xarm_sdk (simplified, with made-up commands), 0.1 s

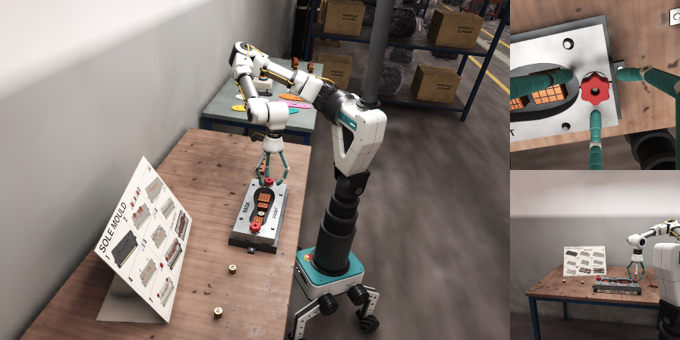R 344 -69 82, 0 0 -100, -96 -27 0, 60, tips 0 -37 199, 32 17 199, -31 19 199. Base. Camera 876 994 900, -34 -77 -55, -93 36 7
arm.set_servo_cartesian([344.5, -69.5, 81.6, -179.7, 0.1, -74.1])
arm.set_gripper_position(292)
arm.move_thumb(0.0, -37.0, 199.3)
arm.move_index(31.9, 17.2, 199.4)
arm.move_middle(-30.7, 18.8, 199.3)
base.move(0.0, 0.0, 0.0)

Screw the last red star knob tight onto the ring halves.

arm.set_servo_cartesian([344.9, -69.8, 89.7, -179.8, 0.1, -73.9])
arm.move_thumb(0.0, -37.3, 199.4)
arm.move_index(32.8, 16.9, 199.3)
arm.move_middle(-30.9, 19.1, 199.3)
base.move(0.0, 0.2, 0.0)
